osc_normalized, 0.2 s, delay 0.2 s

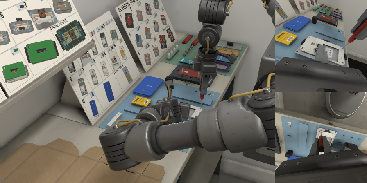R 362 -260 100, 0 0 -100, -47 88 0, 14. L 439 -209 34, 19 -88 -42, -98 -21 0, 0. Base. Camera 17 1048 823, 36 -79 -49, -90 -43 4

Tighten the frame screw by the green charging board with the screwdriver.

[0.000, 0.000, 0.007, 0.000, 0.001, 0.562, 1.00, 0.000, 0.000, 0.000, 0.000, 0.000, 0.000, 1.00, 0.000, 0.000, 0.000]
